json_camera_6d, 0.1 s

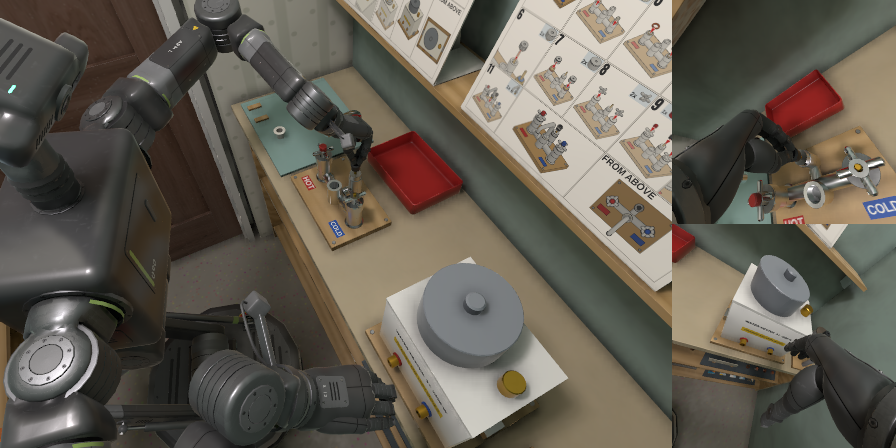R 8 247 556, 2 57 82, 99 -15 8, 96, tips 15 -12 123, 21 106 124, 4 106 125, -13 107 122, -28 104 102. L 48 -157 950, 2 57 82, -83 47 -31, 0, tips 15 -43 124, 24 -52 125, 7 -51 126, -10 -40 65, -22 -39 59. Base. Camera 834, -2 -57 -82
{"right": {"position": [0.008, 0.247, 0.556], "rotation": [-0.169, -0.811, 0.561, 0.986, -0.148, 0.083], "gripper": 0.096, "thumb": [0.015, -0.012, 0.123], "index": [0.021, 0.106, 0.124], "middle": [0.004, 0.106, 0.125], "ring": [-0.013, 0.107, 0.122], "little": [-0.028, 0.104, 0.102]}, "left": {"position": [0.048, -0.157, 0.950], "rotation": [0.562, 0.673, -0.481, -0.827, 0.470, -0.309], "gripper": 0.000, "thumb": [0.015, -0.043, 0.124], "index": [0.024, -0.052, 0.125], "middle": [0.007, -0.051, 0.126], "ring": [-0.010, -0.040, 0.065], "little": [-0.022, -0.039, 0.059]}, "base": [0.000, 0.000, 0.000]}

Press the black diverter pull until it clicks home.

{"right": {"position": [0.008, 0.247, 0.556], "rotation": [-0.169, -0.810, 0.561, 0.986, -0.148, 0.083], "gripper": 0.096, "thumb": [0.015, -0.012, 0.123], "index": [0.021, 0.106, 0.124], "middle": [0.004, 0.106, 0.125], "ring": [-0.013, 0.107, 0.122], "little": [-0.028, 0.104, 0.102]}, "left": {"position": [0.047, -0.153, 0.955], "rotation": [0.562, 0.673, -0.481, -0.827, 0.470, -0.309], "gripper": 0.000, "thumb": [0.015, -0.048, 0.123], "index": [0.023, -0.051, 0.125], "middle": [0.006, -0.048, 0.124], "ring": [-0.010, -0.040, 0.063], "little": [-0.021, -0.039, 0.057]}, "base": [0.000, 0.000, 0.000]}
